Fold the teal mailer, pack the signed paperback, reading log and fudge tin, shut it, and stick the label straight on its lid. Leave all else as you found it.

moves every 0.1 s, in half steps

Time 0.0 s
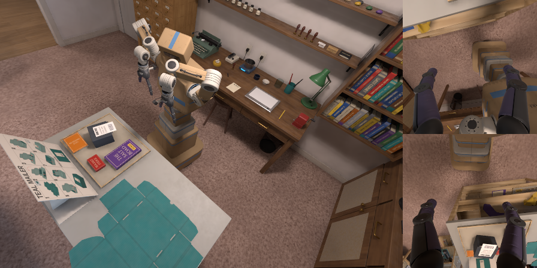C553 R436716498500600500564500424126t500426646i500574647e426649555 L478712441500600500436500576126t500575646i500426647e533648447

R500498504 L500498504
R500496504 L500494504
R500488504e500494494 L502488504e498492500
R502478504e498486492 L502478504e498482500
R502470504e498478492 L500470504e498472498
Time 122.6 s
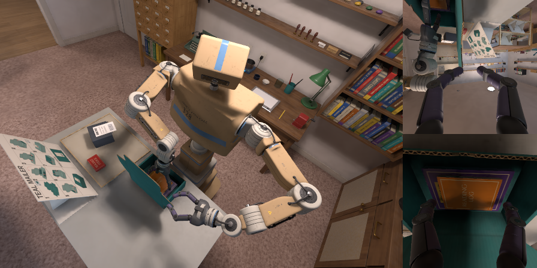C553 R479743351487598483580500439126t500426646i500575646e453651394 L500687305415534539458500409026t500522646i500479647e612652306

R488406536t500507502i500489503e472432520
R471422556500502500500t500502501i500496502e458430531
R449454571t500507502i500489503e447438541
R435476581502504500500t500500499i500501500e437456549
R429486585t500507501i500489502e431474555
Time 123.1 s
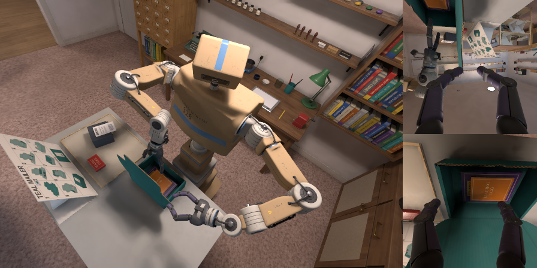C553 R467729367487598483579500438116t500432648i500565650e439634403 L500687306415534539458500409026t500522646i500479647e612652305

R429490581502504500500t500498499i500503498e431486559
R427490581502506500500t500508501i500489501e429492567
R423494573t500498498i500507497e429498575
R413498559502504500500t500505500i500497500e433504581
R403506541502506500500t500496498i500507497e443510579
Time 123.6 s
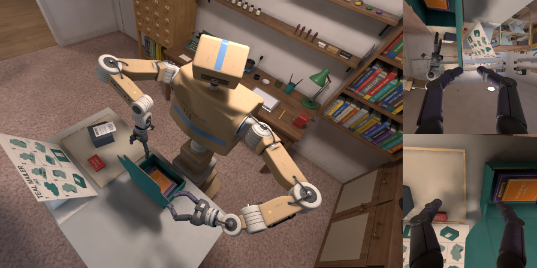C553 R445728385487598484576500435109t500437647i500562649e420632423 L500687306415534539459500409026t500522646i500479647e612652306

R402512519502506500500
R400516501t500499500i500503499
R398520487500504502500t500499500i500501499
R398522481500504502500t500503500i500498500
R398522479500504502500t500507501i500492502
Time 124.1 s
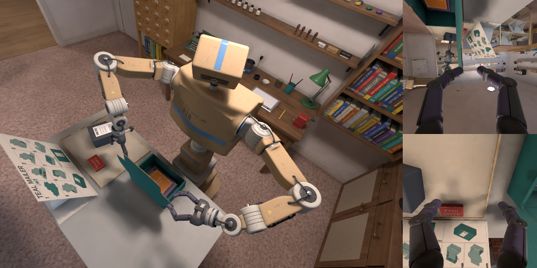C553 R418734382486598486574500432112t500436647i500564647e411639436 L500687305415534539459500409026t500522646i500479647e612652306

R400522477498504502500t500502500i500498500e496520498
R400522475498504502500t500507501i500489502
R400522475498504502500t500499500i500500499
R402522475498504500500t500508501i500487501
R424516481t500500499i500499499
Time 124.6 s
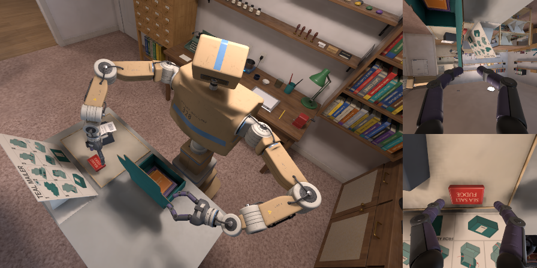C553 R391740375487598486571500430094t500443648i500554649e410645434 L499687306415534539459500409026t500522646i500479647e612652306

R466506492498502502500t500496498i500506498
R494498498
hold
Rt500499500
Ri500501500
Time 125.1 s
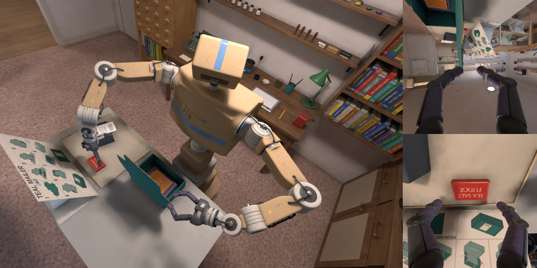C553 R388741374486598485571500429108t500438646i500562646e411647432 L500687306415534539459500409026t500522646i500479647e613652306

hold
R500498500
hold
hold
hold
R500534502500496500500
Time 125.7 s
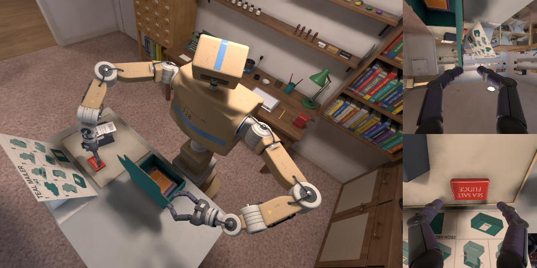C553 R388741374485598485571500429108t500438646i500562647e411647432 L500687306415534539459500409026t500522646i500479647e612652306

R498570502500492500500t500507500i500494500
R498570502t500513500i500488500
R500552502i500488500
R502526504t500507500i500495500
Rt500499501i500492501
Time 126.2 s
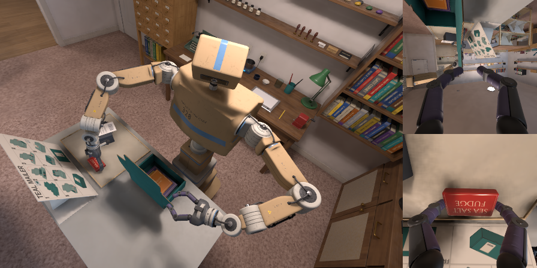C553 R388756373486598485573500432091t500447646i500555646e412657429 L499687306415534539459500409026t500522646i500479647e612652306

Rt500511501i500473499
R502500504t500524500i500457495
Rt500530498i500456492
Rt500534496i500454490
R500494504t500535496
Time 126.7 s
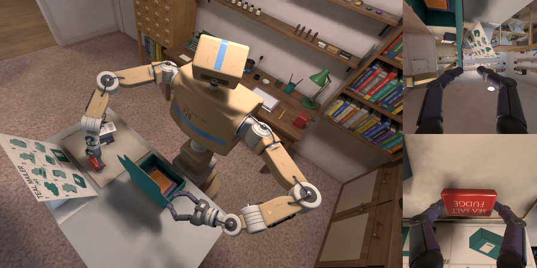C553 R388756373486598485573500432088t500446646i500551647e412657429 L500687306415534539459500409026t500522646i500479647e612652306

R506468506
R516438508t500532496
R550438519500498500500t500531497i500456491
R584450531t500529497i500458492
R598464535500498500500t500528498i500460493
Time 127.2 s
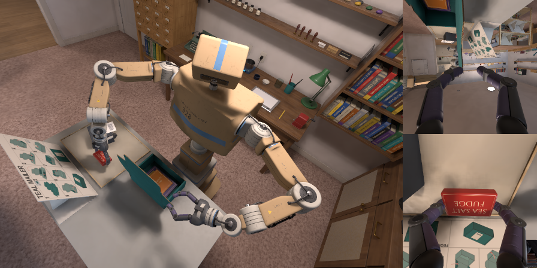C553 R401743378485598484574500433088t500446646i500551647e409648436 L500687306415534539458500409026t500522646i500479647e613652306

R604470535500496500500t500527498i500461493
R604472535t500526498i500462494
R602472535502498498500i500463494
R604472535502498498500
R606474529502496498500t500525499i500464495e519478462
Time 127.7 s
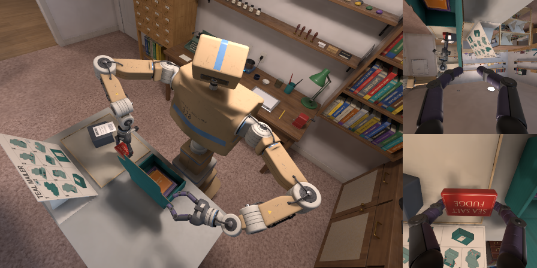C553 R428736387486598484576500434088t500446646i500551647e409643437 L500687306415534539458500409026t500522646i500479647e612652306

R606476513e529472442
R608478495502498498500
R600484471502498498500
R595490449500496498500e571482409
R585496435t500527498i500463494e579480415
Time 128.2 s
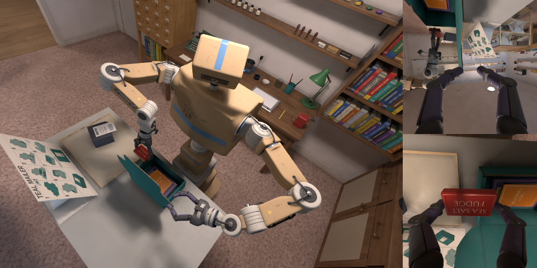C553 R455733380486598484577500437088t500446646i500551647e423637416 L500687305415534539458500409026t500522646i500479647e612652306

R577496427500496500500e575494427
R571496423e573506437
R571498423e575510443
R573498421498496498500e583512447
R571498425
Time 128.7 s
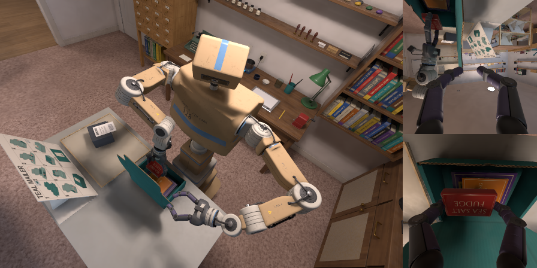C553 R475733359487598485579501439088t500446646i500551647e445638399 L500687305415534539458500409026t500522646i500479647e612652306

R543498457
hold
hold
hold
hold
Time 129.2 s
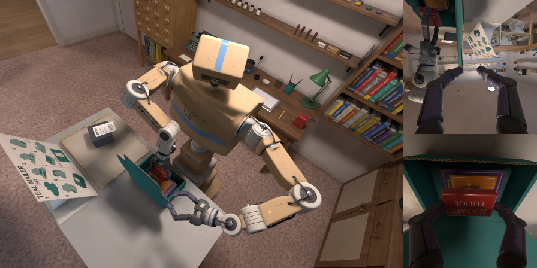C553 R479733355488598484579500439088t500446646i500551647e451639396 L499687306415534539458500409026t500522646i500479647e612652305

hold
hold
R498496504
hold
hold
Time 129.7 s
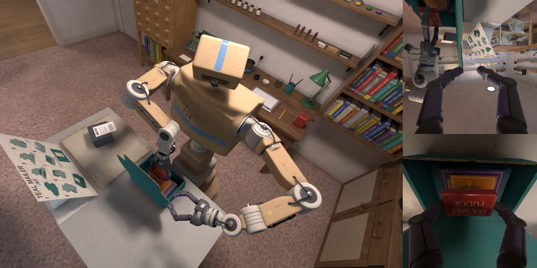C553 R479733355487598484579500439088t500446646i500551647e451639396 L500687306415534539459500409026t500522646i500479647e612652306

hold
hold
R496524484
R490552468
R492562476
R498562492t500520499i500471497
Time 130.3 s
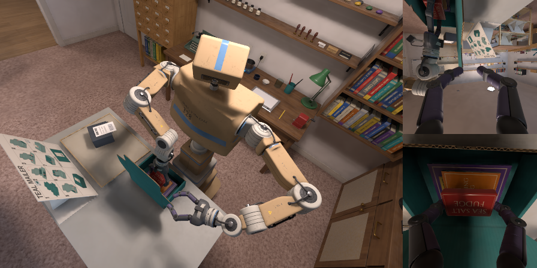C553 R477742350487598484579500439088t500446646i500551647e453646394 L500687305415534539459500409026t500522646i500479647e612652306

R500546504t500507500i500490500e506542494
R500526506t500499500i500501500e500532498
Rt500497500i500503500e498522500
Rt500495500i500504500
Rt500492500i500509500
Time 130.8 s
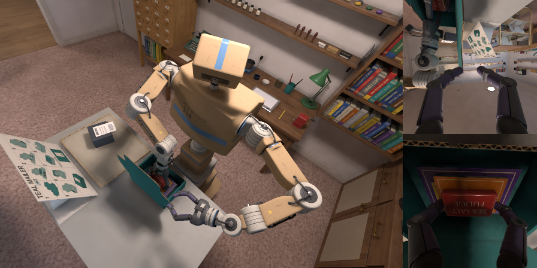C553 R477749350488598484579500439096t500442646i500554647e453653393 L500686306415534539459500409026t500522646i500479647e612651305

Rt500495500
Rt500499500i500508500
Ri500503500
R500498504i500499500
hold
R498492504t500501500i500499500
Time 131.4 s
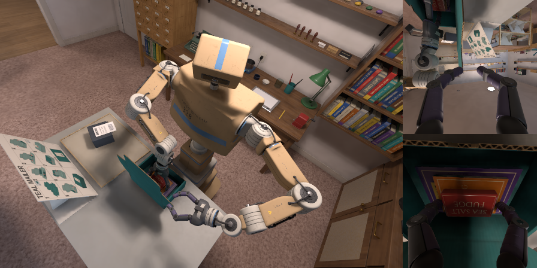C553 R478750350487598484579500439107t500438646i500561647e453653393 L500687306415534539459500409026t500522646i500479647e612652305

R498462508496498500500t500505501i500495501 L498498506500502500500
R496432512494492500500t500504500i500496500 Lt500499500
R494432518488486500500t500507501i500488501 L496498508500504500500
R492448524484480498500t500502500i500497500 L496498508500504502500
R488456526482476498500t500501500
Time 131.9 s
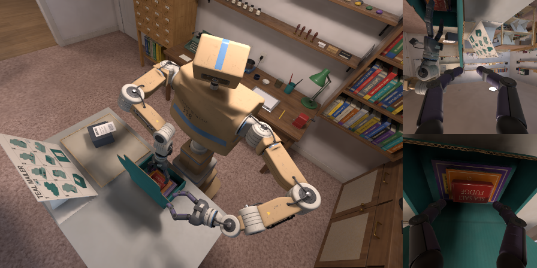C553 R476737352490596474585494447091t500445647i500553647e444644398 L499687306415534541456500410025t500521646i500479647e611652305

R486460526482476498500i500496500 L498498506500502500500i500501500
R486462526482478498500t500510500i500480499e449474541 L498498508500504500500
R482462524482478496500t500504500i500497500 L498498508500504500500
R478464524482478496500t500503499i500502499 L498498506500504502500
R474464524480478498500t500500499i500504500 L496498506500504502500
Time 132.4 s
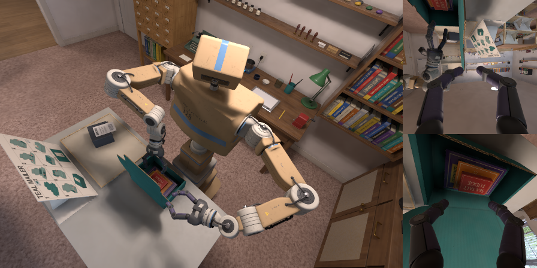C553 R472727358500590457594485468080t500450646i500547647e429638410 L498687307416533544453500411024t500521646i500480647e610653305

R470466524480476498500t500502500 L496500506502504500500
R468468522482476498500i500495500 L496498508
R466470520482476498500t500512500i500481498 L496498508500504500500
R466472520482478498500t500505500i500496500 L498498508500504502500t500499500i500502500
R464470521480478496500 L498500506500504502500i500501500
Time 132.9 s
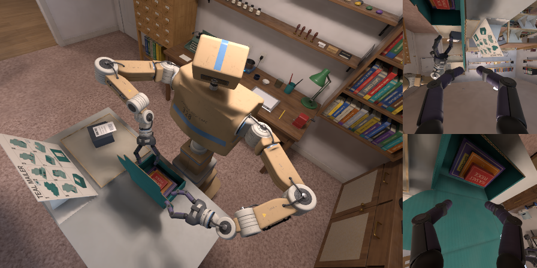C553 R463718362513581443598479492061t500458646i500536646e412641432 L497688308418532547450501413024t500521646i500480647e608653304

R466470522480476496500t500502500i500503500 L498498506
R466470520482476498500 L498498508500504500500i500499500
R466470518482478498500t500504500i500496500 L498498506
R464470517480478498500i500496500e487520592 L498500504500504502500
R464470519480476498500t500509499i500485498 L498500506
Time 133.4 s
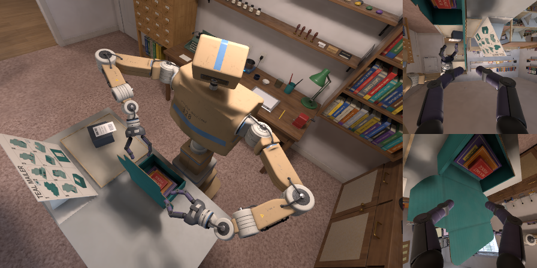C553 R453710367528569434596478517060t500461646i500537647e404647458 L497688309419531550448500415023t500520646i500480647e606653303

R466472520480476498500t500502500i500497500 L498498508500502500500
R466472518480476498500t500511498i500486497 L498498506500504500500t500499500i500502500
R466470514480478498500t500503500i500501501 L498498504i500501500
R466470512480478498500t500506499i500491499 L498500506502504502500
R470472508482476498500t500501501i500502501 L498498506
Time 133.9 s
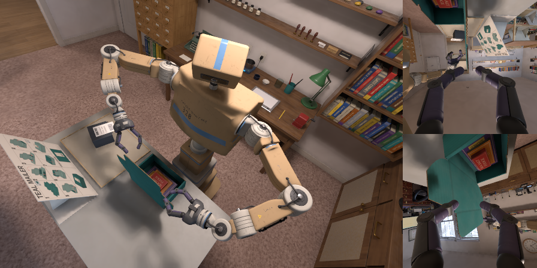C553 R444702370544556430589481541040t500470645i500527646e405651474 L496688310420530553445500417021t500519646i500481647e604654303

R472472502482476496500t500505500i500492499 L498498504500504500500
R474472496480478496500t500502501i500501501 L498500504500504500500
R476472492480478498500t500505499i500492499 L498500506
R480476486480478498500t500503501i500500501 L500498506500502502500
R482476480480476498500t500506499i500492498 L500498506500504502500t500499500i500502500
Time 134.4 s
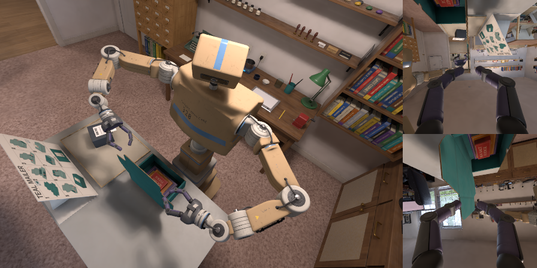C553 R437695368561542433577488562028t500476645i500521646e405653473 L495689311422529555443500418021t500519646i500481647e603654302

R486476472482478498500t500502501i500500501 L500500506500504500500i500501500
R488476466482478498500t500505499i500493499 L498500504500504500500
R488478464480478498500t500513496i500482494 L498498504500504502500
R488478464482480498500t500503499i500497499 L500498506
R494486478488488500500t500509497i500488495 L502498506500502500500t500501500
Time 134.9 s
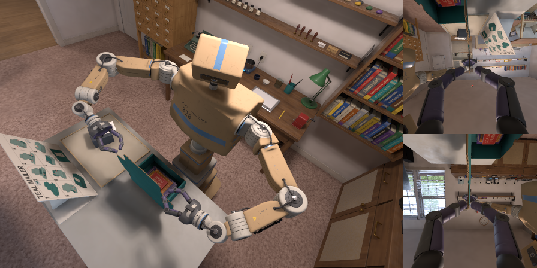C553 R434689359575530441562498578005t500487643i500508642e404654458 L494689312423529558440500420019t500518646i500482647e601654302

R502494494496496500500t500495503i500510504
L502496504
R502496504
hold
Rt500499500
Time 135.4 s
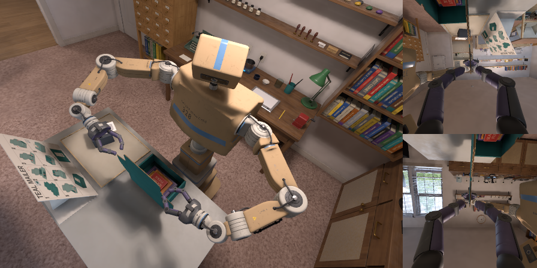C553 R434689358576529442561500579019t500482646i500517646e404654457 L494689312424529558439500420020t500519646i500482647e600654302

R500498500 L500498500
R498498498 L498498498 B498500500
R496498494 L494496494 B495500500
R494496494 L492496492 B492500500
R490496490 L490496490 B490500500
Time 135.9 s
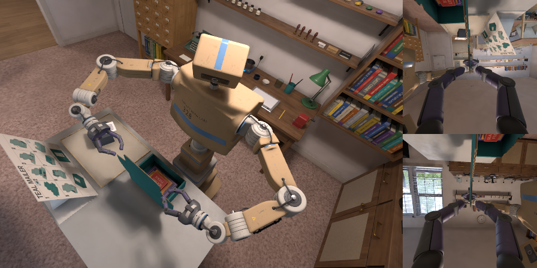C553 R433689358576529442561499579020t500482646i500518646e405654456 L494689312424529558439500421020t500519646i500482647e600654303

R488496486 L488496488 B489500500
R484498482 L484498484 B487500500
R482498480 L482498480 B485500500
R484498482 L484496482 B485500501
R484496482 L482496482 B485500501
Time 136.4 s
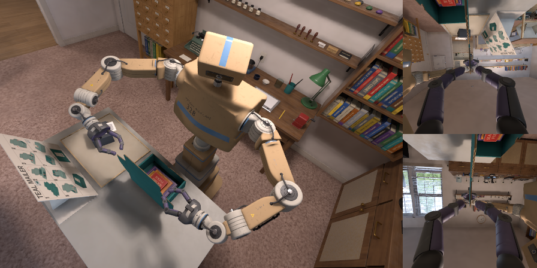C553 R433689358576529442561499580020t500482646i500518646e411654455 L494689312424529558439500421020t500519646i500482647e598654308

R484498482 L482498482 B485501500
R484498482 L484498482 B486501500
R486498484 L486498484 B487500500
R488498486 L486498486 B489500500
R490498490 L488498490 B491500500
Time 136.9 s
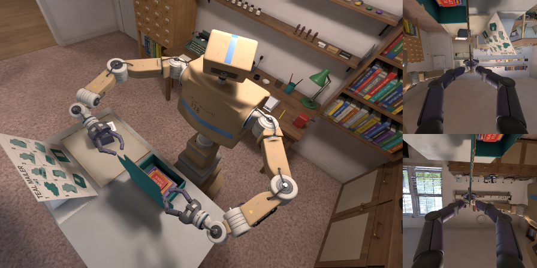C553 R434689358576529442560499580020t500482646i500518646e418655452 L494689312424529558439500421020t500519646i500482647e596655313

R494498492 L492498494 B493500500
R498496496 L496496496 B495500500
L500496500
hold
hold
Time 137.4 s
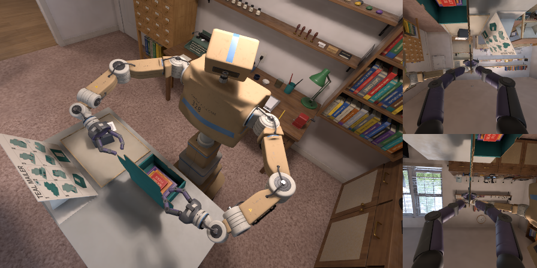C553 R434689358576529442561499580020t500482646i500518646e420655451 L494689312424529558439500420020t500519646i500482647e595655315

hold
hold
R528500484494500506500t500505500i500496500 L478500522494500504500t500495500i500505500
R550506467488500514500 L453502539486500508500
R550506467482502522500t500505500i500496500 L451502541476500514500t500495500i500505500
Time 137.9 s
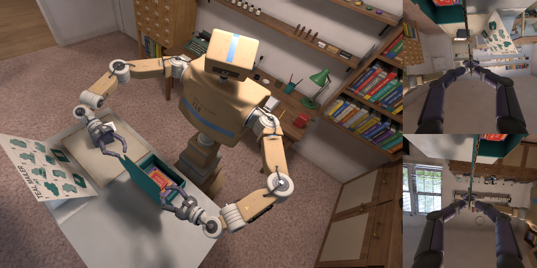C553 R439690354575530441560506580014t500485646i500516646e420655451 L489690316423530557439494421014t500516646i500485647e593655315

R536502477478502524500t500505500i500496500 L468500530472498516500t500495500i500505500
R522498490484502516500t500505500i500496500 L486498518480498510500t500495500i500505500
Rt500505500i500496500 Lt500495500i500505500
Rt500505500i500495500 L502498504t500495500i500505500
R504500504496500506500t500504500i500495500 L504500506494500504500t500495500i500505500
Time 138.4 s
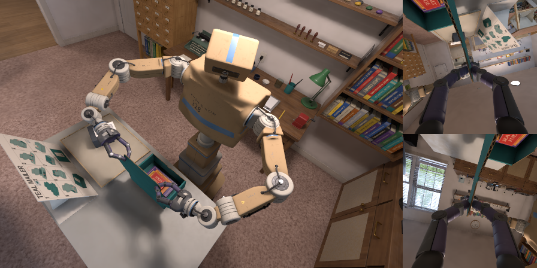C553 R444690351571531437560521577002t500492646i500510647e420655452 L484690320421532552441479422001t500509646i500491647e592654315

R518510520472500528500t500501499i500499499 L516510520466498524500t500491496i500515493
R529520538445502551500t500510494i500485492 L529520538437498543500t500481489i500528483
R531522540429502561500t500520488i500472483 L531524540425498553500t500474482i500537473
R524526532425500559500t500527483i500466477 L526532530425500557500i500534475
R512536520423496555500i500467478 L516542516427504559500t500472483i500535476e518548504
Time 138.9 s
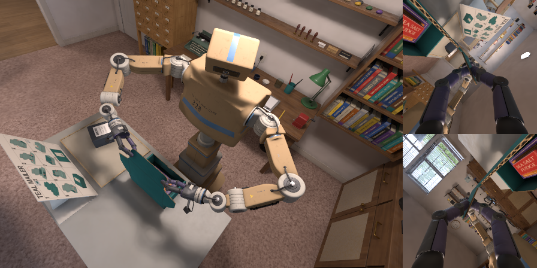C553 R450694358559523422539576552000t500492646i500506645e416658467 L490693328410522537461424448000t500508646i500495645e606658315

R506542512423490555500t500527483i500468479 L510546506427508561500t500473484i500534477e496558506
R502542508423484555500 L506546500429514561500e478562506
R502540508425480555500 L504542500429520561500
R498540506427474557500 L502540496427524557500
R496532502441474551500t500520488i500475485 L500530494435524545500t500479489i500527484
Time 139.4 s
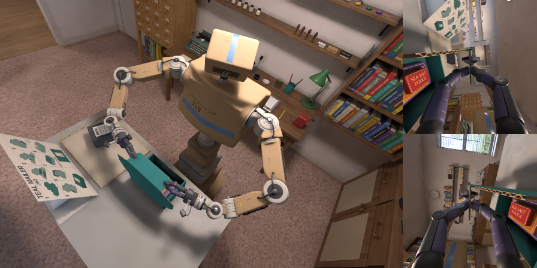C553 R450704359567497426489598486000t500493645i500506645e420675461 L490704328411497545510402514000t500508645i500495646e599673317

R498504502496494508500t500507497i500491496 L500502496490506502500t500493497i500510496
R500474504553516461500t500499500i500501500 L502470500551484459500t500501500i500499500
R504456508581528439500t500497500i500503500e471422556 L506452506579472437500t500503500i500497500
R502454512585530437500t500500499i500500499e479422548 L510452504581470433500t500499499i500501499
R482462522577528447500t500499500i500502500 L524464488569474439500t500501499i500499499
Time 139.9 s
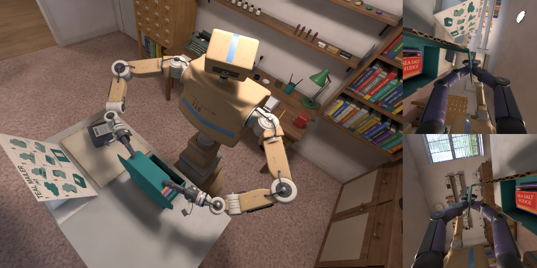C553 R450698359559510420517596524002t500490646i500508645e417664468 L491698328407510536481405477002t500511646i500492646e606664316

R458476531569524457500t500494500i500506500 L540476467557476443500t500505500i500494500
R434490535564524465500t500491500i500511501 L551490445549476445500t500511500i500487500
R416502535568526467500i500509501 L555504427549474443500t500508501i500489501
R412522531574528465500t500496500i500505501 L549524421551472437500t500504500i500494501e490452500
R414542523581530461500 L541542421557470431500e454454493
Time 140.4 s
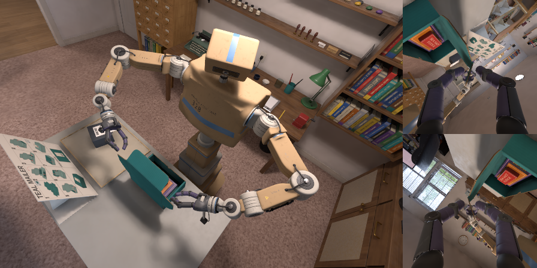C553 R431699368548544424557550565020t500481646i500518646e416651475 L504699311414544526453450428022t500520646i500482646e615651317

R444572505581530463500 L519570446555472431500
R472588494574528465500 L500588472551474437500
R492562492546516479500 L496562490533482458500
L498520502
R506498504504500502500
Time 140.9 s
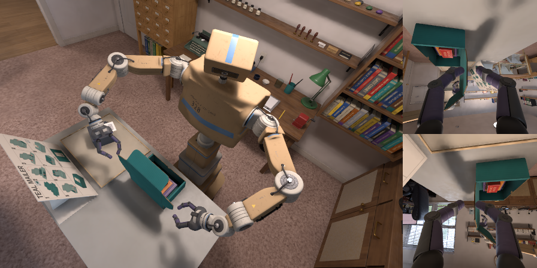C553 R422716367549566443576500565021t500481646i500519646e418650458 L506716303433567532457501410022t500520646i500481647e600649315

hold
hold
hold
hold
R504498502
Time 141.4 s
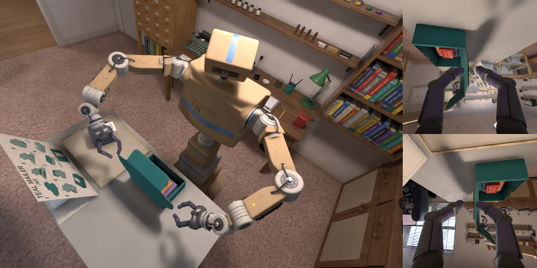C553 R422716367548567444576500565021t500481646i500519646e418649457 L506716303433567532457500410022t500520646i500481647e600649315

R504498502
R504498502
hold
hold
hold
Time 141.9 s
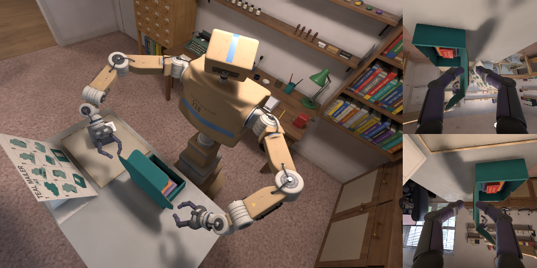C553 R423716367548567444576500565021t500481646i500519646e418649457 L506715304433567532457500410022t500520646i500481647e600649315

R520506492500508500500t500504500i500496500 L482506514500496498500t500496500i500505500
R536512483502516502500 L462512527498492496500
R536510483504518502500t500504500i500496500 L462510529498488496500t500496500i500505500
R528506486504518502500t500504500i500496500 L474506524498484496500t500496500i500506500
R518502492502512502500t500504500i500496500 L490502514498488498500t500496500i500505500
